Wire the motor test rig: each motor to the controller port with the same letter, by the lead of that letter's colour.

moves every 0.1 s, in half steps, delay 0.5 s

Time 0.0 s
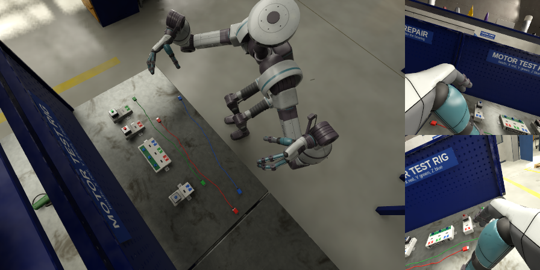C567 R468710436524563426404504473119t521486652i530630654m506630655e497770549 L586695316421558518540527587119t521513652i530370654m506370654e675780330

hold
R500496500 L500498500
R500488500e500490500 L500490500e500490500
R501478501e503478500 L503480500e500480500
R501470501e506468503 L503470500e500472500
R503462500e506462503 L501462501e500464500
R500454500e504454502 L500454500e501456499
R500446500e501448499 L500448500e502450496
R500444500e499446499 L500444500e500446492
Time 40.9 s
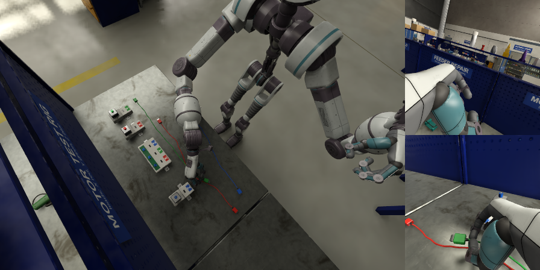C567 R521763295544585471447499416000t526547634i530563636m509555583e494727448 L624633286419558488506527596017t524468633i526415635m509445593e701719332

R456480532496480533500i501495496
R457486535498480532500t500506497i501494496
R456486536498480532500m500501500
R457486535498480534500t500507497i501493496m500501499
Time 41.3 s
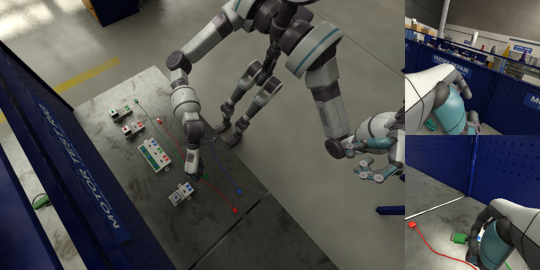C567 R516745298529592473458487410000t525547634i530563636m509555584e485715449 L624633286419558488506527596017t524468633i526415635m509445593e701719332

R458488536498480534500i502492495e467464538
R457488534498480532500t501508496m500500499e469462539
R456488536498480532500m500500498e472466541
R456488536498482532500e476466542
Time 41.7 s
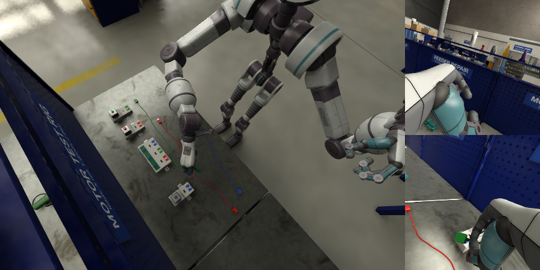C567 R506741305509596474476477406000t525547634i528563636m509554586e478708456 L624633286419558488506527596017t524468633i526415635m509445593e701719332

R457490537498482532500
R457488537498480532500i500491494
R457490537499480533500t500509495i500490493
R456490536498480534500i501489493m500500499
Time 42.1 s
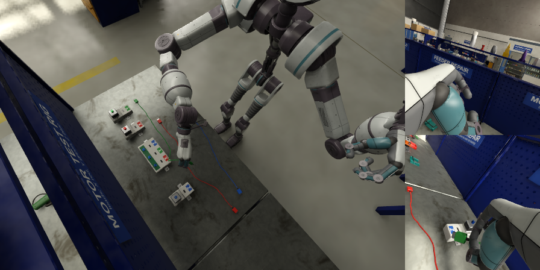C567 R496739313489595472497471404000t525547633i529563636m509555585e471701464 L624633286419558488506527596017t524468633i526415635m509445593e701719332

R457490535496480533500t501510495
R454490535498482532500t501511495i502488492m500500499
R456490536498482532500m500500499e484464546
R454498535496480533500t502512494
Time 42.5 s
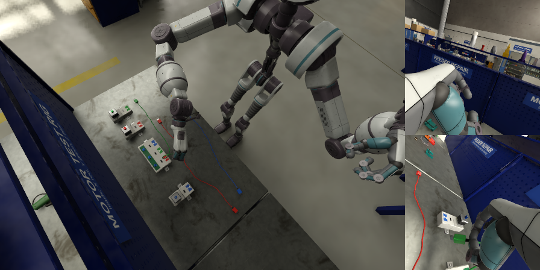C567 R485735322468588466520471406000t525547633i529564636m509555584e465693476 L624633286419558488506527596017t524468633i526415635m509445593e701719332

R452504531496480533500t502513494i503487491m500500498
R451518522499480533500i502486491
R451534509498482532500t502514493i503486490m500501498
R454556494497484529500i503485490
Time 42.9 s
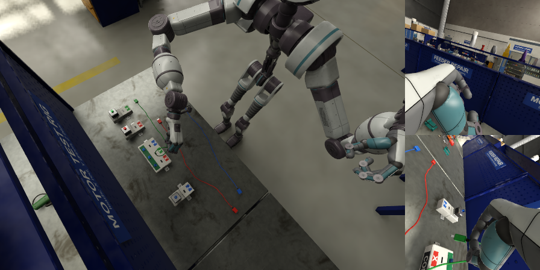C567 R476733328454579460537476410000t524547633i528564636m509555583e462689483 L624633286419558488506527596017t524468633i526415635m509445593e701719332

R463574483500486523500
R471564479499490517500m500500499
R480548484498494512500t502516492i503484489
R491524492499496507500
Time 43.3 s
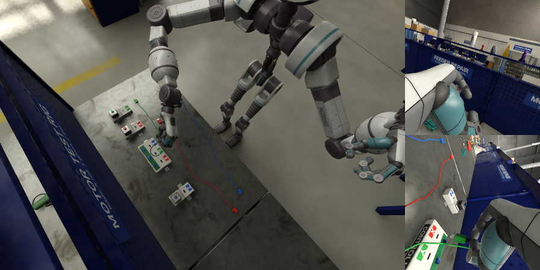C567 R466733334443565450555486418000t524547633i528564636m509555581e460683492 L624633286419558488506527596017t524468633i526415635m509445593e701719332

R498506499t502514493i503485490
hold
hold
hold
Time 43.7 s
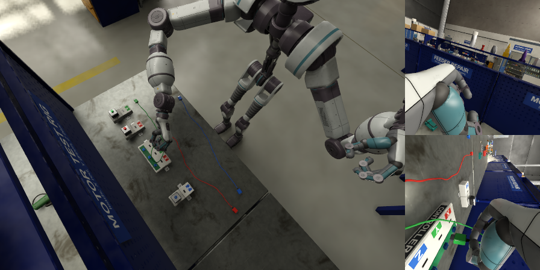C567 R456747330437553443565496424000t524547633i528564636m509556579e462690489 L624633286419558488506527596017t524468633i526415635m509445593e701719332

hold
R501512496496504502500
R505522494492506504500
R505522497493504502500t503516492i504484489
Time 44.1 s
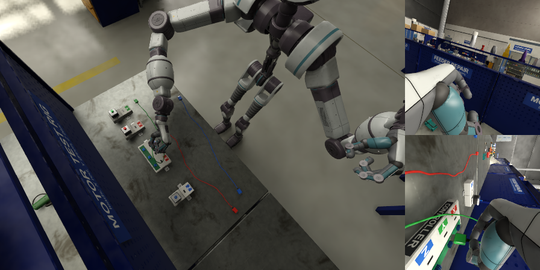C567 R456749330437551442566497425000t524547633i528564636m509556579e462690489 L624633286419558488506527596017t524468633i526415635m509445593e701719332

R500506497t502516492m500500499
Rt502514493i503485490
hold
hold
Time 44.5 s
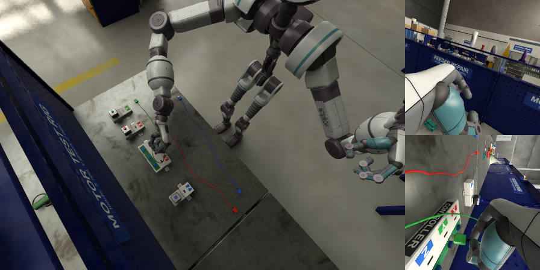C567 R455749329436551442566497425000t524547633i528564636m509556579e463692489 L624633286419558488506527596017t524468633i526415635m509445593e701719332

hold
R500502500497500500500
R500506500496500499500
R500508497
